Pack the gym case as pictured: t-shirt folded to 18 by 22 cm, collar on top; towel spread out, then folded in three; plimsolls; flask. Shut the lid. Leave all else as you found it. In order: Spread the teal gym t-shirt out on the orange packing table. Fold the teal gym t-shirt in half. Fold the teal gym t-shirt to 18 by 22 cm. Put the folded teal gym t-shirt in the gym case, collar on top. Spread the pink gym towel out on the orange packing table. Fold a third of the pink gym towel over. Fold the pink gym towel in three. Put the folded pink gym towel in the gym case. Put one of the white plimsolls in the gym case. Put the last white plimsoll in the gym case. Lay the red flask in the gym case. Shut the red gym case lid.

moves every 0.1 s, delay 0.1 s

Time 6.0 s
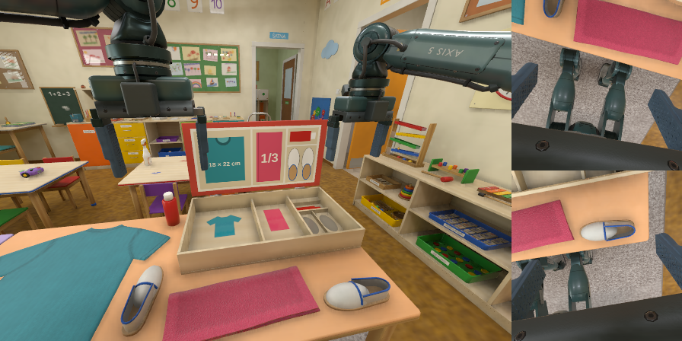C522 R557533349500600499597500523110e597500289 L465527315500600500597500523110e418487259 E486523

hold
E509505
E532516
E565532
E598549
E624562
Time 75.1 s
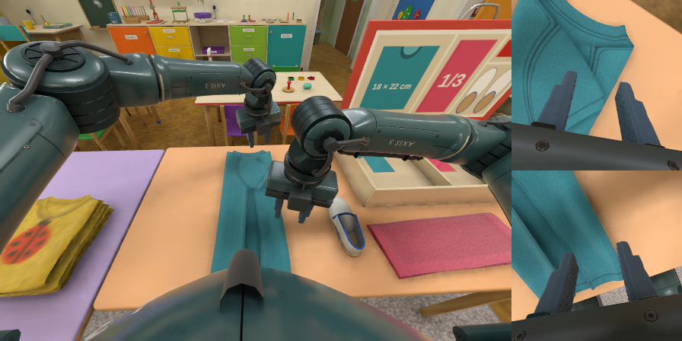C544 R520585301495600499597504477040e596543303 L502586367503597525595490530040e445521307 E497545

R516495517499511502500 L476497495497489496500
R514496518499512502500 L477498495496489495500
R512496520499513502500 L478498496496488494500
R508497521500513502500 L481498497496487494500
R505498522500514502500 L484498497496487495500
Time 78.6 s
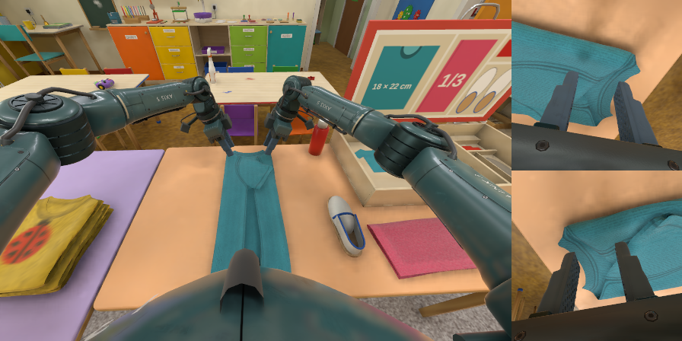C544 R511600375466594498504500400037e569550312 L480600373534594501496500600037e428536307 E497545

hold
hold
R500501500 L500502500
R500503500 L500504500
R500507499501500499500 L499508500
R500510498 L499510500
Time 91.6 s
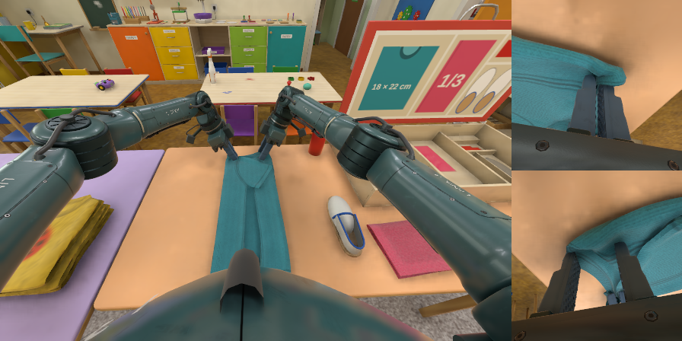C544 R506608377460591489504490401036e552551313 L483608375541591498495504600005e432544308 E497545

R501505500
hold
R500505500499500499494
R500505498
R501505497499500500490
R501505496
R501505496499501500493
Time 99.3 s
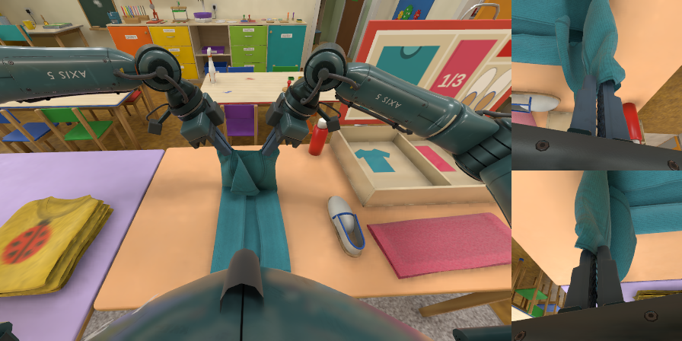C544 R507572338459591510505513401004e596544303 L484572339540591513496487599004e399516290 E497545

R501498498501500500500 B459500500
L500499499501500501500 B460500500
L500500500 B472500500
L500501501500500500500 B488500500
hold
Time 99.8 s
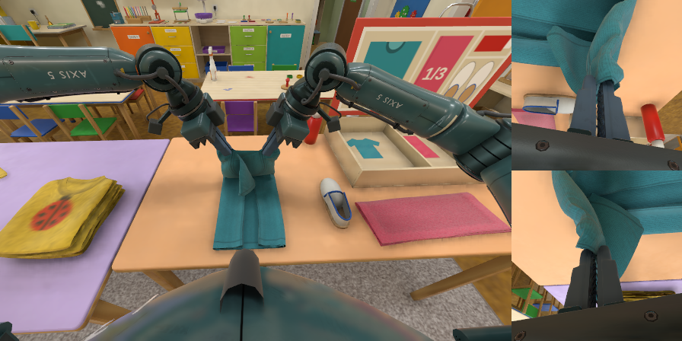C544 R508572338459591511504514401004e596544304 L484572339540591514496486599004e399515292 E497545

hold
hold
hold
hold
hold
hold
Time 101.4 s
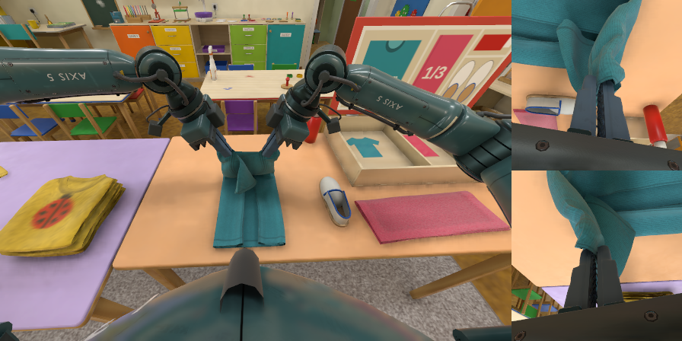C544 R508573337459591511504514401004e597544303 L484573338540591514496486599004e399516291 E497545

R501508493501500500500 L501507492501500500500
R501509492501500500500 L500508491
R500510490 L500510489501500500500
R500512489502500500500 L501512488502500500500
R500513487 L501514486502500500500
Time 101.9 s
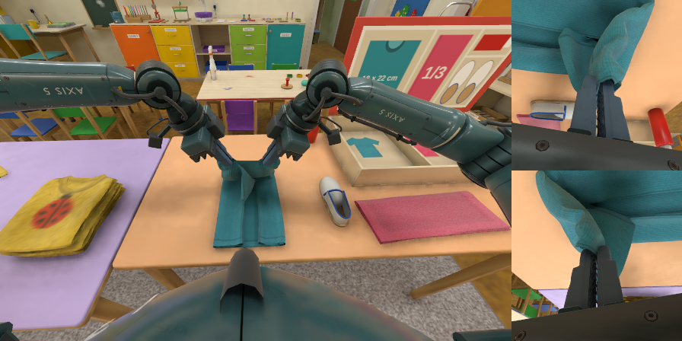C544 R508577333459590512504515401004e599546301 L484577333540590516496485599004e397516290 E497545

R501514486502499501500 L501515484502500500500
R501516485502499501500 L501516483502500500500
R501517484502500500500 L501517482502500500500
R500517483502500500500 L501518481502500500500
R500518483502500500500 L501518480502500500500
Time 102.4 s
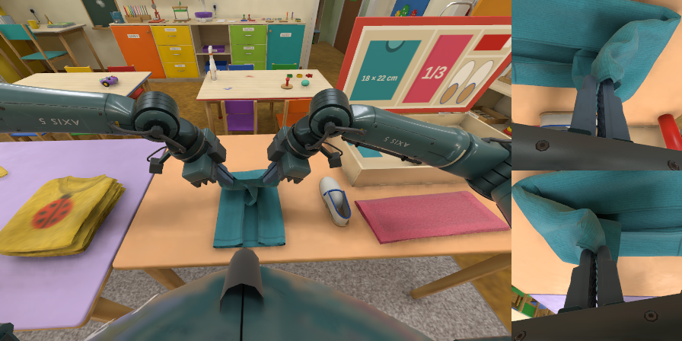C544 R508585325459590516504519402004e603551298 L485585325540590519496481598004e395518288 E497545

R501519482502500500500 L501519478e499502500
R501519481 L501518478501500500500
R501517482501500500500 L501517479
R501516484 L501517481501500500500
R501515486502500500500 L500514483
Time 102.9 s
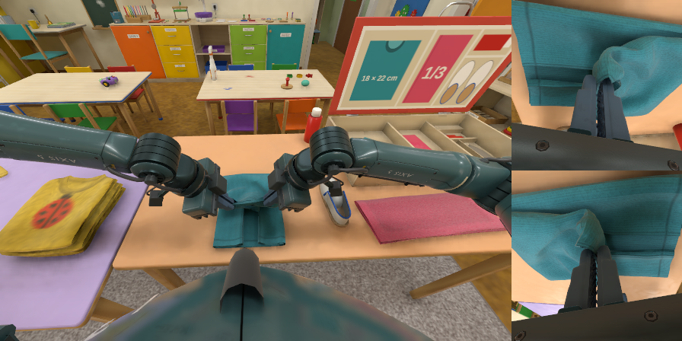C544 R508595316459589518504522403004e605556295 L486595313540589522496478597004e394521289 E497545

R501513488 L500512486501500500500
R501510490 L500510489
R500508492 L500508491
R500506493 L500506494
R500505494 L500506495
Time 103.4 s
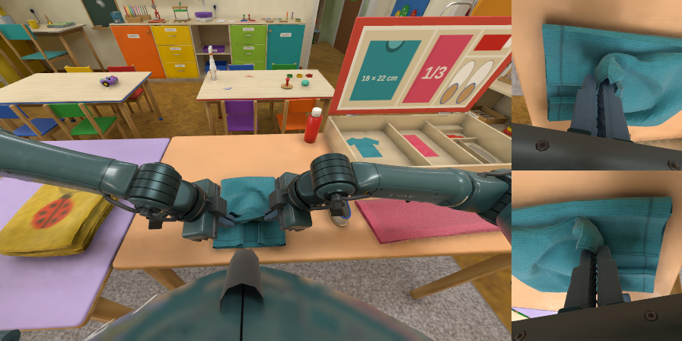C544 R509602309459589520504524403004e606560292 L486601306540589523496476597004e394526290 E497545

R501504497 L500504496
R500503498 L500503497
R500502497 L500503497
R500502497
L500501499
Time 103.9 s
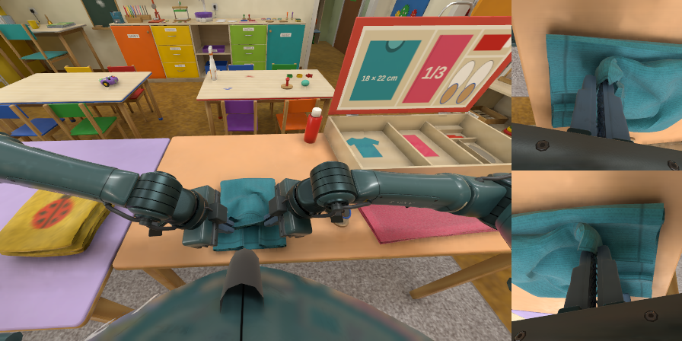C544 R509604307458589520504524403004e607561292 L486604304540589523496476597004e394528290 E497545

R500501500
L500500500
hold
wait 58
R500498498499499500510 L500498498499499501505
R500497496497499500514 L500496496498499500513e502493500
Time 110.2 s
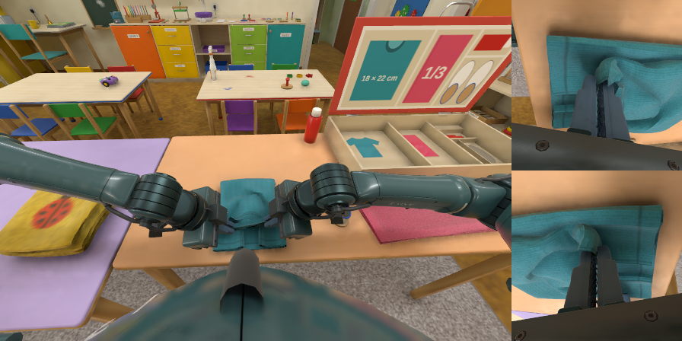C544 R509604307458589520504524403004e607561291 L486604304540589523496477597004e394528290 E497545

R501496496496500500500 L501496496497500500500
R500496498496500500509 L501497497496500500511
R500497499497500500500 L500497498496500500500
R500497499496500500504 L500497499496500500504
R500497501495500500500 L500498501495500500500
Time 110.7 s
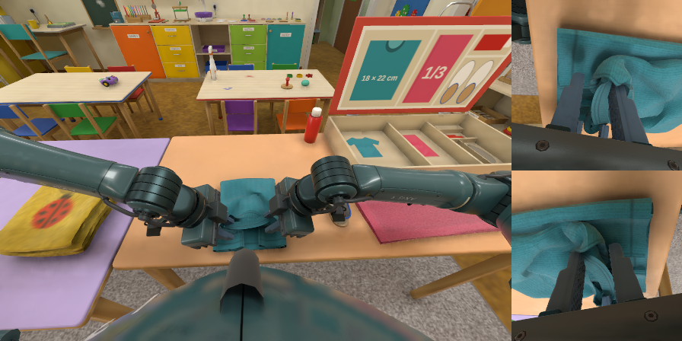C544 R509602305458590514505517402029e607560292 L486602302540590518495483598029e394525290 E497545

R500498504494500499503 L500498504494500500503
R500498507493500499500 L499498507493500500500
R499498509493500500503 L499497509493500499504
R500499508493500500500 L500498508493500499500
R500499506494500500500 L500499506493500500500
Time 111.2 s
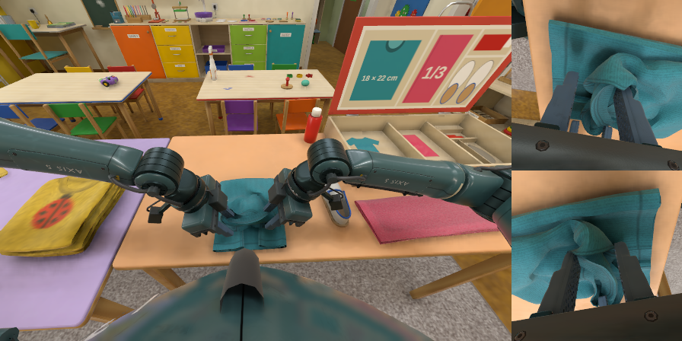C544 R509601308459591503505505400036e605559293 L486601305540591507495495600036e395524290 E497545

R500501503495500500500 L500501503495500500500
R500503501496500500500 L500503502496500500500e502500502
R500505500496500499500 L500505501496500500500
R500506500496500499500 L500506500496500500500
R500506500496500500500 L500506499496500499500
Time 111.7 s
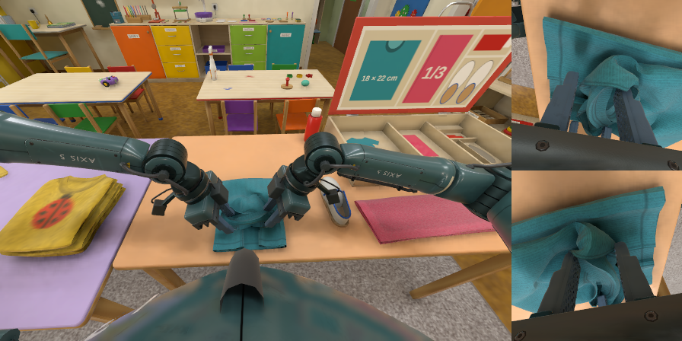C544 R509602310460591494505496400036e604559294 L486602307540592498495504600036e396524291 E497545

R500505500496500500500 L500505500497500499500
R500503498 L500503499498500500500
R500502496499500500500e501497500 L500502496
R501501494 L501501493499500500500
R501501491 L501501491
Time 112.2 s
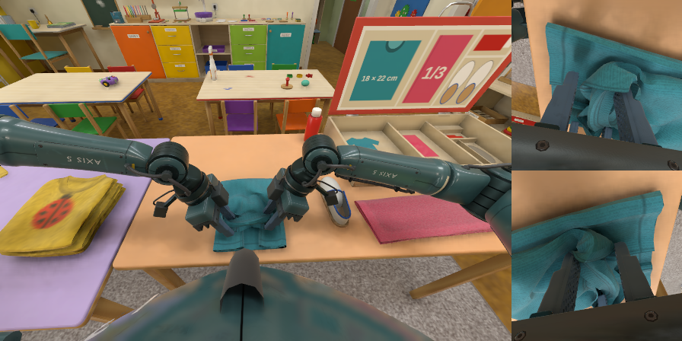C544 R509604308459591490505491401036e604560295 L486604305541591494495508600036e396527291 E497545

R500501489499500500500 L500501489
R500501488 L500500488
R501501488 L500500488499500500500
R501500488 L501501488
R500500487499500500500 L501501488
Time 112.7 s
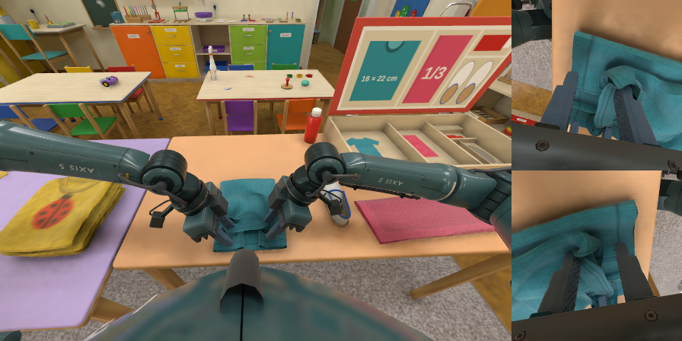C544 R509605303459591489505490401036e605560293 L486604299541591493495510599036e395526291 E497545

R500501486 L501501487
R501501485 L500501486
R501501484 L500501485e502496500
R501502484 L501501486e503496501
R501502485 L501501487e500499500
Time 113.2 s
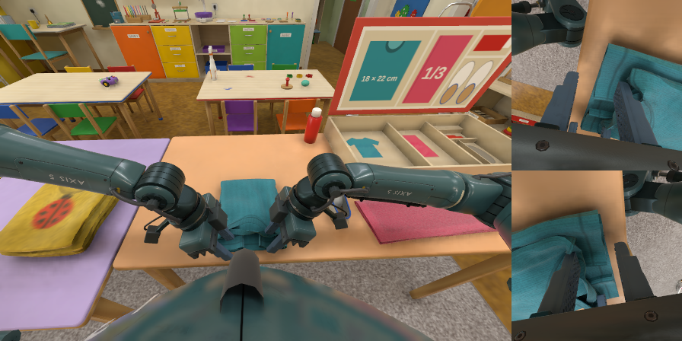C544 R509605294459591489505490401036e606561292 L486605292541591493495510599036e395526291 E497545

R501501488 L500501490
R500500492 L500500493
R500498496 L500498495
R500495498 L500496497
R500491499 L500491499
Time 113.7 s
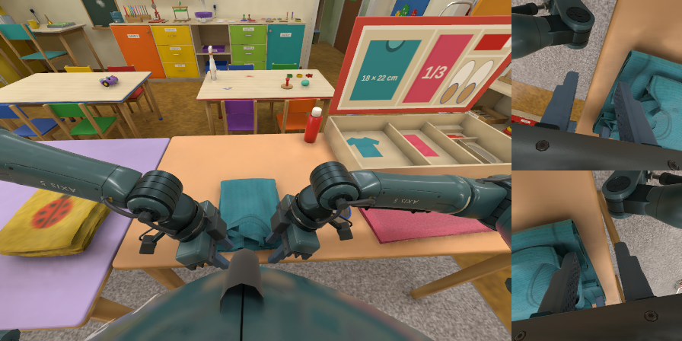C544 R510604290460591489505490401036e607562291 L487604288541591493495510599036e395525290 E497545

R500487499 L500487499
R500484499 L501484499
R500481499 L501482499
R500479499 L500479500
R500479500 L500479500
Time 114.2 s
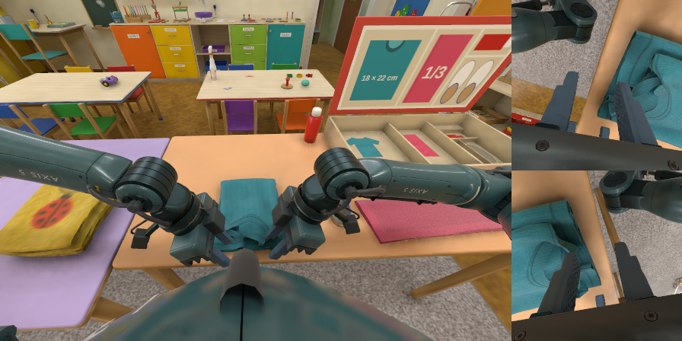C544 R510596289460591489505490401036e607558293 L487596287541591493495510599036e394521289 E497545

R500486500 L500487500
L500496499
hold
L500500500
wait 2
L500500501
hold
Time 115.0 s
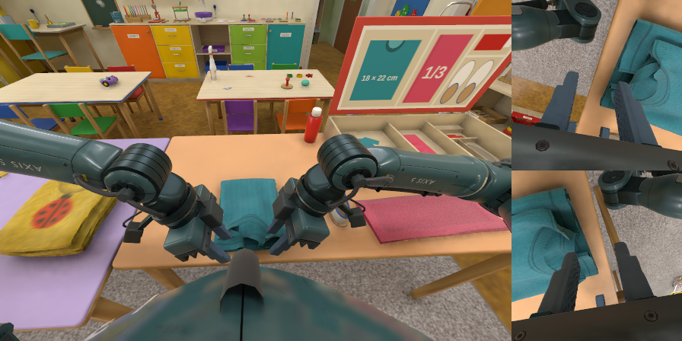C544 R510591289460591489505490401036e606556294 L487591287541591493495510599036e393519287 E497545

hold
hold
B501501505
B504504518
B508509536
B510512551
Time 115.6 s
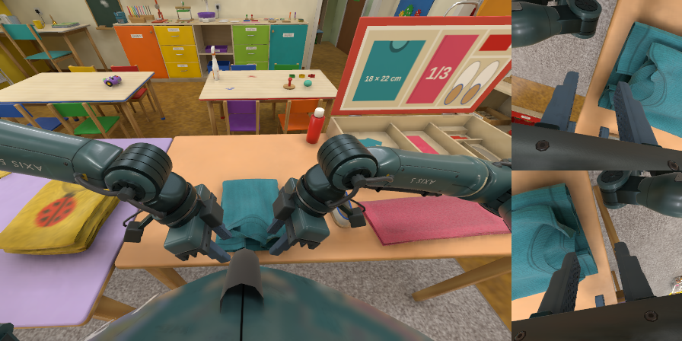C544 R510591289460591489505490401036e606556294 L487591287541591493495510599036e392519287 E497545

B511514557
L500500500 B510513554
B508510543
B505506525
hold
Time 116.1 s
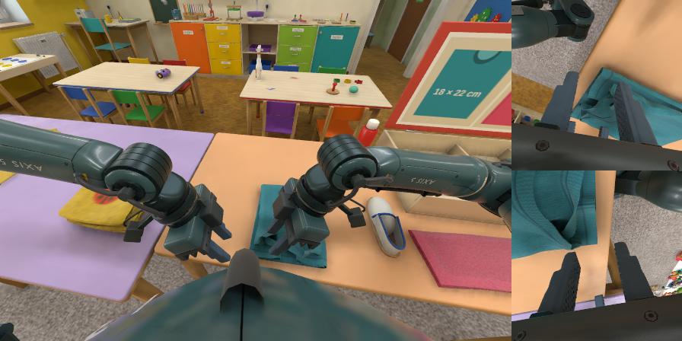C544 R510591289460591488505490401036e606556294 L487591287541591493495510599036e393519287 E497545

hold
hold
hold
hold
R503499502 L502499502
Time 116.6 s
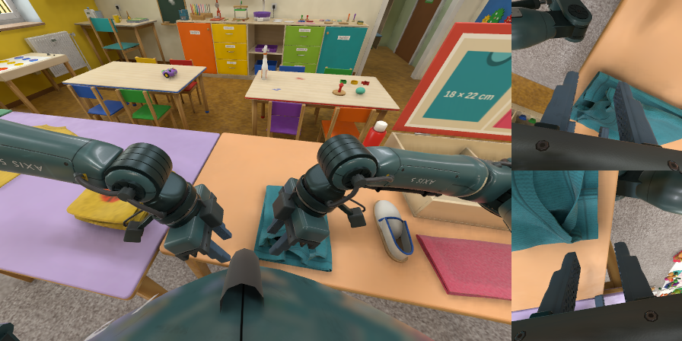C544 R510591289460591489505490401036e606556294 L487591287541591493495510599036e393519287 E497545

R506499504500501500500 L505499505500501500500
R508498506 L508498508
R510498508500501500500 L510498510500501500500
R514497511501502500500 L512497514501502500500
R518496513501503500503 L516496517501503500503
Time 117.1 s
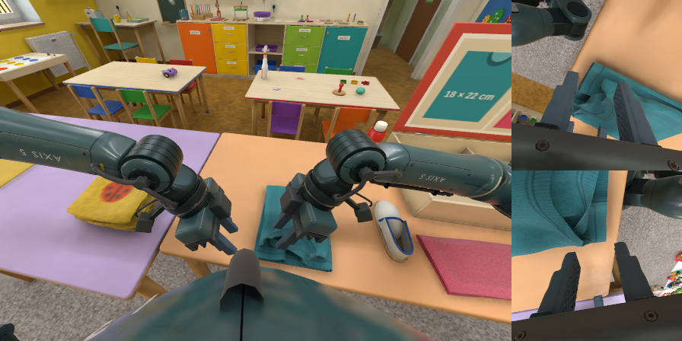C544 R514590292459591489504490401036e609555292 L490591291541591492497510599036e396519289 E497545

R522496516501503500500 L520496521501503500500
R525496519501504500500 L523496524501503500500
R528496523501504500500 L525496528501504500500
R529497525501505499500 L527496531501505499500
R529497526501506499500 L526497532501505499500e529505515
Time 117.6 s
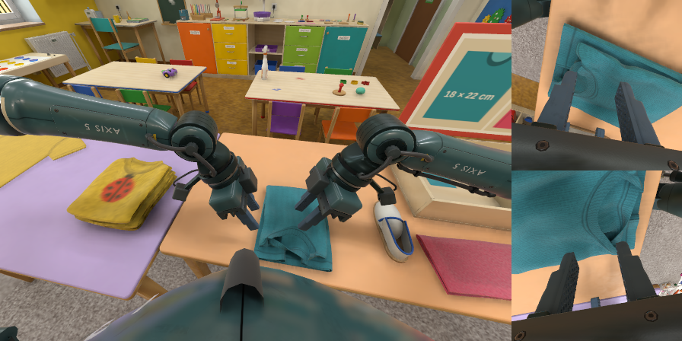C544 R527588302459591494497492400039e619551282 L502588304540591491504508600039e407519297 E497545

R529498527501506500504 L525497533501506500503e530504514
R526498528501506500500 L523497533502506500500
R521499528501506499500 L520499532502506499500
R515500527501505499500 L514501529502505499500
R510501526501505500500 L509501527501504500500
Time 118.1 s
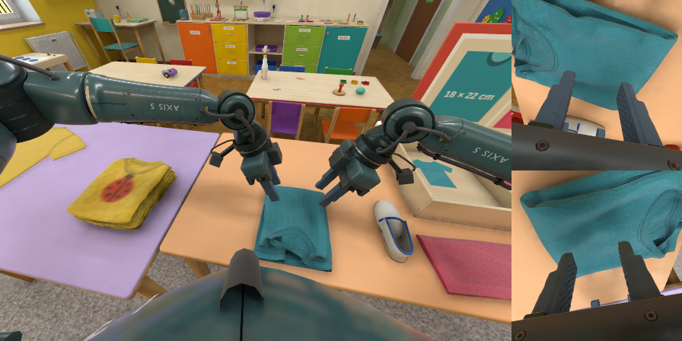C544 R541587317459591500485493401043e624548275 L514587321540591488515506599042e422523304 E497545

R506504523 L506504524
R504508519 L505508520500501500500
R503511516 L503510517
R502512513500500500500 L503511514
R502512510 L502511511
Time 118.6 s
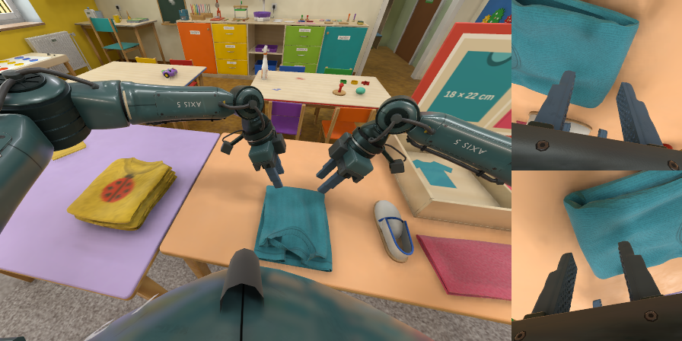C544 R543591328459591502482494402043e622550277 L517591333539591487518506598042e429529307 E497545

R502510508 L501510508
R501508507 L500508506499500500500
R500505505499500500500 L500506504
R500504503 L501504503
R500503502 L501503502
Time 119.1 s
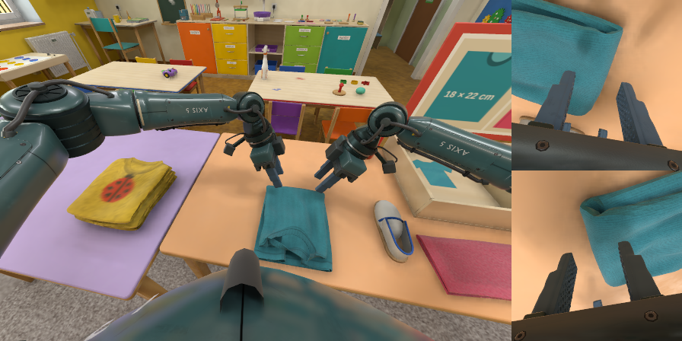C544 R544595332459591501482493402043e621552279 L518596336539591486518507598042e432532308 E497545

hold
hold
R500500500 L500500500
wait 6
R500502500 L500501499
R500503500 L500503499
R500506499 L499507500
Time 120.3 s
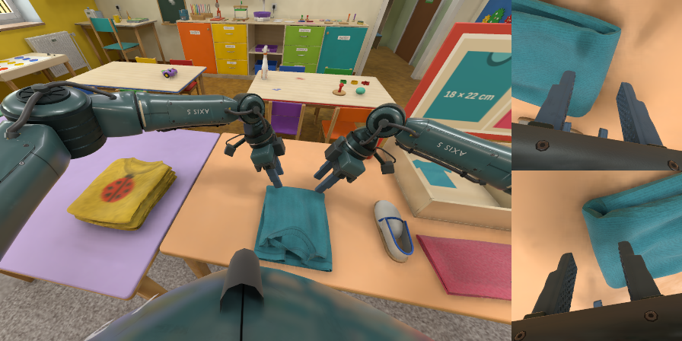C544 R544597332459591501482493402043e621552279 L518596337539591486518507598042e433533308 E497545

R500510498501501500500 L499510500
R500513497 L499513500
R500513496500501500500 L498514500500501500500
R499513497 L498513500
R500511498 L499511500
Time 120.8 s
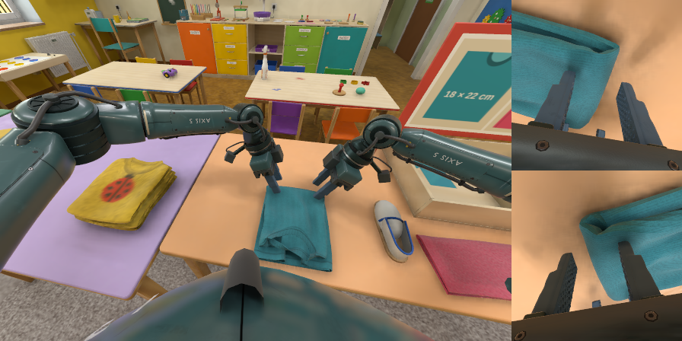C544 R544602331459591502481493402043e621554278 L517603336539591486519507598042e433536308 E497545

R500507498 L499508500
R500504499 L500505499
hold
R500501500
hold
hold
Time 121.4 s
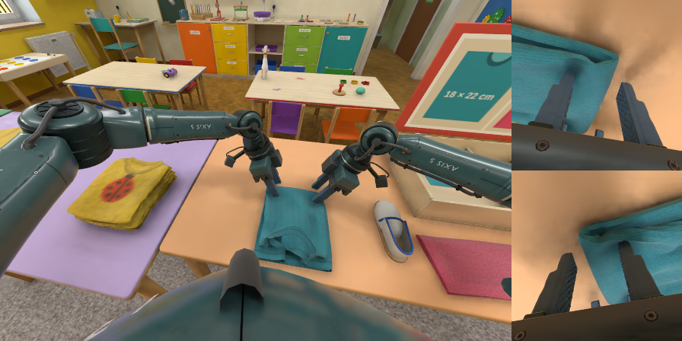C544 R544605330459591502481493402043e621555277 L517606336539591486519507598042e433538308 E497545

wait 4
R500501500 L500501500
R500502500 L500502500
R500503500 L500503500
R500503500 L500503500
L500503500
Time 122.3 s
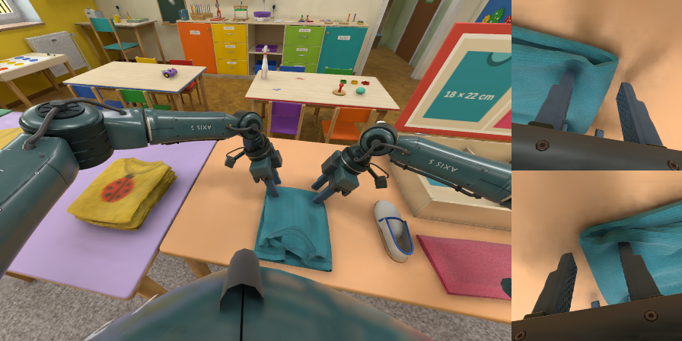C544 R544606330459591502481493402043e621555277 L517606336539591486519507598042e433539308 E497545

R500502500 L500503500
L500504500
R500502500 L500504500
L500503500
R500502500
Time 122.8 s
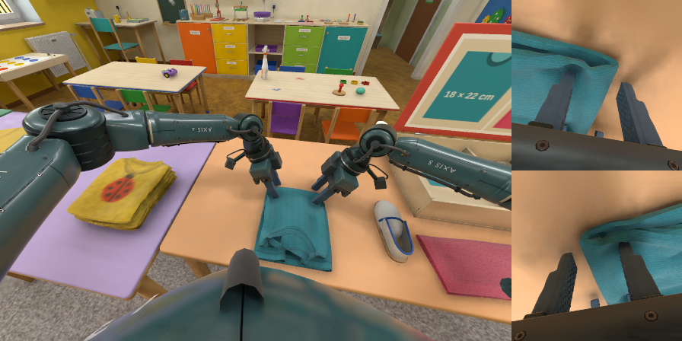C544 R544607330459591502481493402043e621556277 L517608336539591486519507598042e433539308 E497545

R500502500 L499503499
R500502499500501500495 L499503499501501500495
R500503498 L499503499
R500502498500500500489 L499503498500500500491
R500502498 L499503498
R500502498501500499494 L499503498500500501493
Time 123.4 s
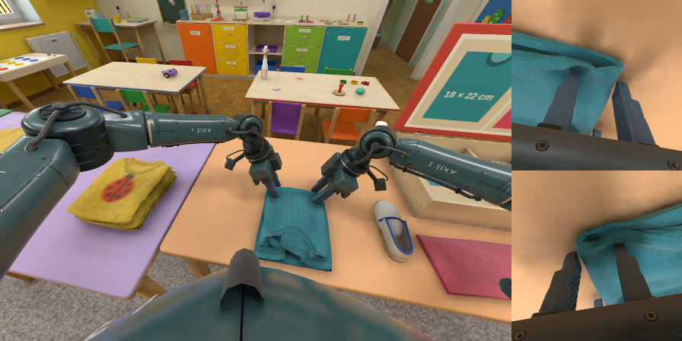C544 R544607330458591502480493402031e621556277 L517608336539591486520507598032e432540308 E497545

R499503497 L499503497
R500503497500500500493 L499504497501500500493
R500503497 L499504497
R500503497500500500493 L498503498500500500493
R500503496 L498503497
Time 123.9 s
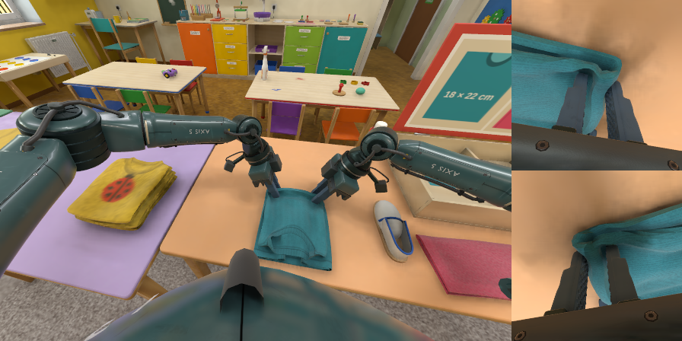C544 R543607328458591503480494402019e622556276 L517608334539591486520506598019e431539308 E497545

R500503496499500499493 L498504497500500501493
R499503496499500499493 L498504496500500501493
R499503496 L498503496500500501495
L498503497499500501495
hold
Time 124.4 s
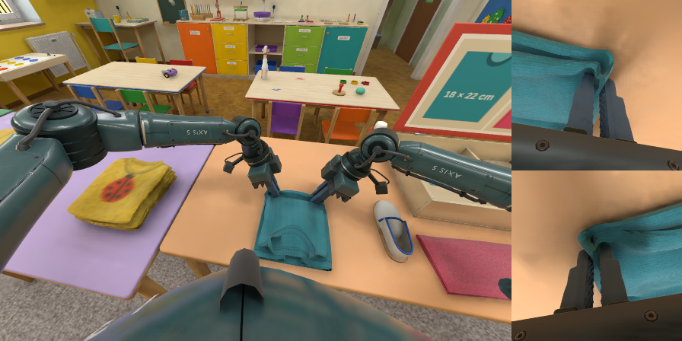C544 R543607327459591503480494402008e622555276 L517607333539591487520506598008e430539308 E497545

R500503498
hold
hold
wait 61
R501501500 L499502500
R501500500 L499501502
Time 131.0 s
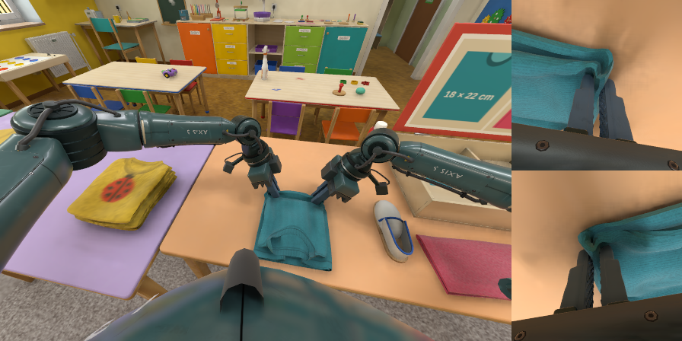C544 R543607327459591503480494402008e622555276 L516607333539591486520507598007e430539308 E497545

R500499501 L499500503
R500498502 L499499503
R501498503 L500498503
R501498503 L500498503
R500498504500499500500 L499499503501499500500
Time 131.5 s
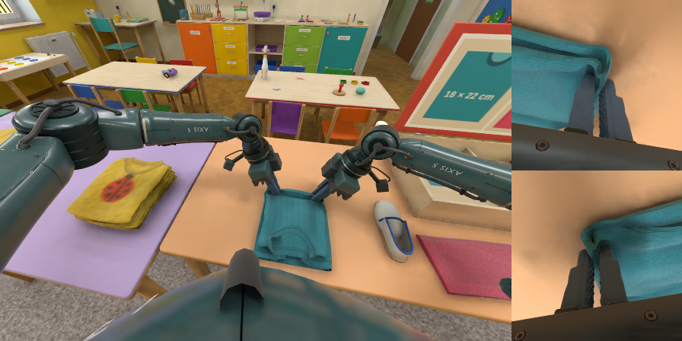C544 R543606327459591502480493402008e622555276 L517606334539591485520507598007e431538308 E497545

R500499504500498500500 L499499502501498500500
R499500505500496500500 L498500501500496500500
R498500506500494500500 L497500501500494500500
R497500508500493500500 L495500502500493500500
R496500509500493500500 L494500501500492500500
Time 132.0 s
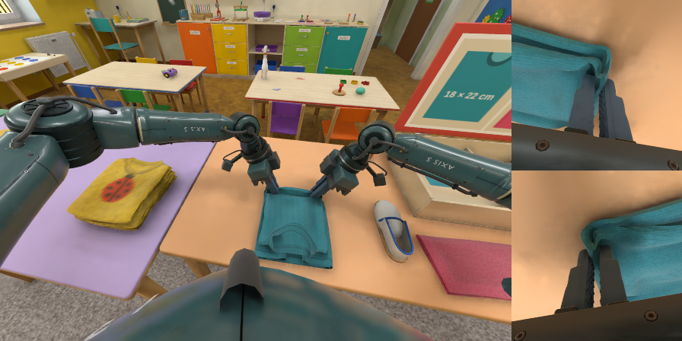C544 R542605330459591499487493401008e620556278 L516606335540591489513506599007e430537307 E497545

R495500510500492500500 L493500501500492500500
R494500510500491500500 L493500502500492500500
R494500510500491500500 L492501502500491501500
R493501511501491500500 L492501501500490501500
R493501511501490499500 L493500500500489500500
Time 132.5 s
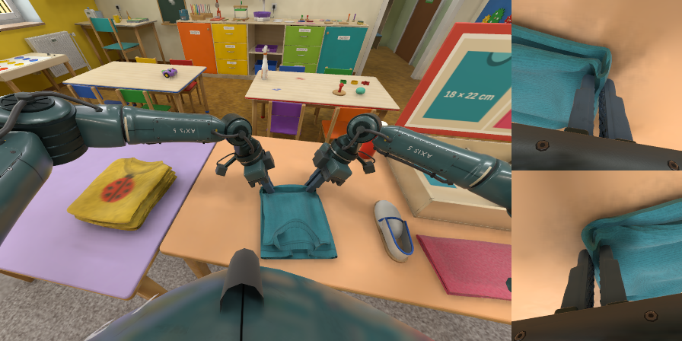C544 R539605335459591492503493400008e615557285 L512606335541591496497506600007e425535306 E497545

R492501510500489499500 L493500500500489500500
R492500510500489500500 L492501500499489500500
R491500511500489500500 L492501500499488500500
R490501510500488500500 L492500499500488500500
R489501510500487500500 L491500498500488501500
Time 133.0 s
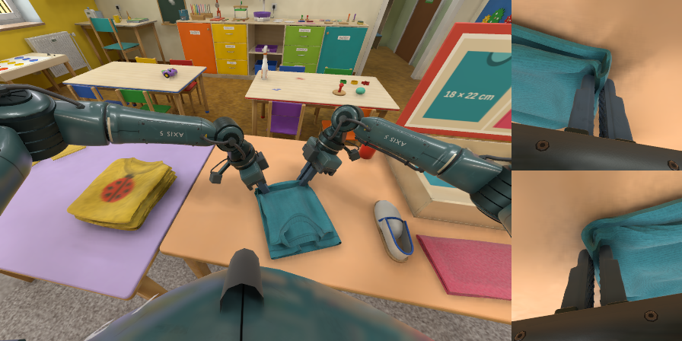C544 R535605341462591484524493403007e607558293 L508606335541591504476507597007e421532305 E497545

R489500510500487500500 L491500498500487501500
R488500510500487500500 L492501498500486500500
R488501509501487499500 L492501497500487500500
R487500508501487499500 L492500497500487500500e497487497
R487500507500487500500 L492500496500486500500
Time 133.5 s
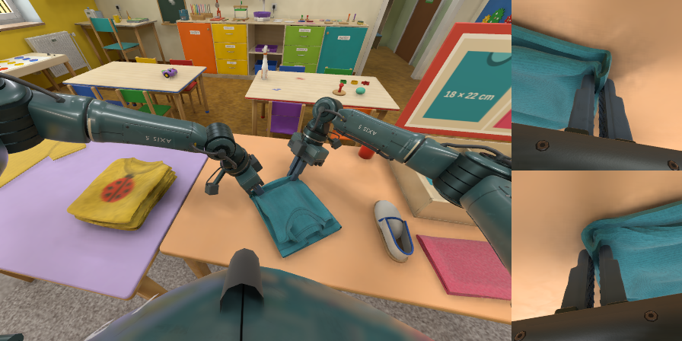C544 R528605346467591475547493412007e596558301 L504605334539591514453506588007e417527303 E497545

R487501507500487500500 L493500495500486501500
R487501506500486500500 L493501495499486501500
R487500505500487500500 L493501495499487500500
R487500504501487500500 L493501494500487500500
R486500503501487500500 L494500494500487500500
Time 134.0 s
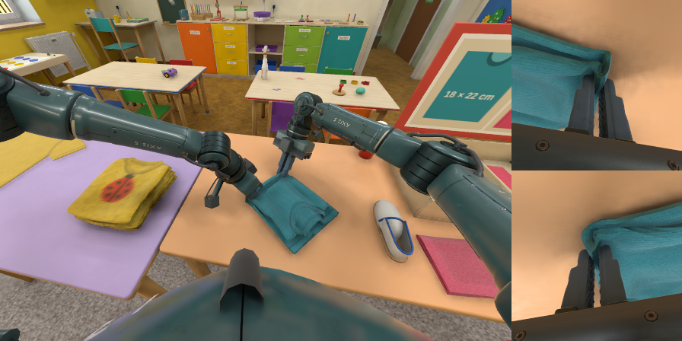C544 R521605349473591467567493426007e583556307 L500606332534591524433506574007e416522302 E497545

R487501502500488500500 L495500493499487500500
R488501502500489499500 L495500494499488501500
R488500502501488499500 L496500494500488501500
R488500501501489500500 L497501493500489500500
R489500500500490500500 L497501493500490500500
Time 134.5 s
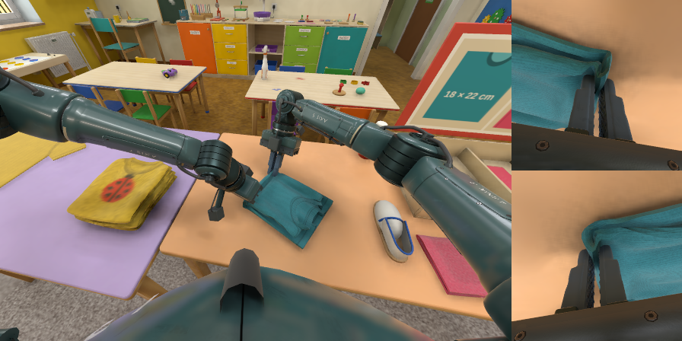C544 R514605350482591463582493444007e571554311 L498605329528591531418506556006e416521302 E497545

R490500500500490500500 L497500494500490500500e505499501
R490500500500490500500 L498500494499490500500e505497501
R491500499500491500500 L498501494499491500500
R492500499501492500500 L497501494500492501500
R492501498501492500500 L498500494500492501500
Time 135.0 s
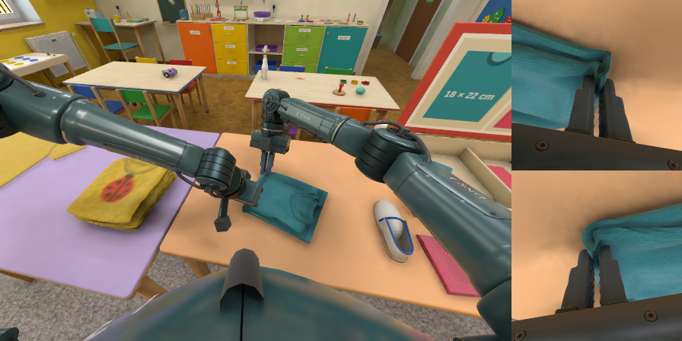C544 R508605350488591459591494459007e561553312 L496605326522591536409506541006e417521302 E497545

R493501498500493500500 L499501494499493500500
R493501499500494500500 L499501495499494500500
R494501499500494500500 L499501495500494500500
R494501499500494500500 L499501495500494500500
R495501499501495500500 L500501496499495500500
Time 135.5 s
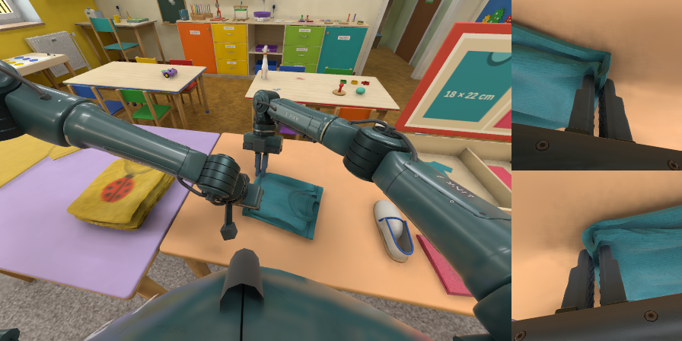C544 R505605349493591458595494471007e555552312 L496605323518591538405506529006e419522303 E497545

R495501498501495500500 L500502496499495500500
R496501498500495500500 L500502496499495500500
R496501499500496500500 L499502495499496501500
R496501499500496500500 L500502495499496501500
R497501498500496500500 L500502496499496500500
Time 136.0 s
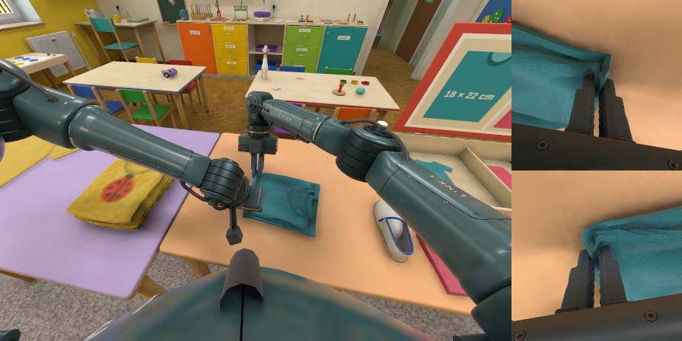C544 R502606348497591458598494479007e551552312 L495606322514591539402506521006e420522304 E497545

R498501499
hold
hold
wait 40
R497500501501500500506 L498502499500500500503
R494500502501500500512 L497501499500500500513
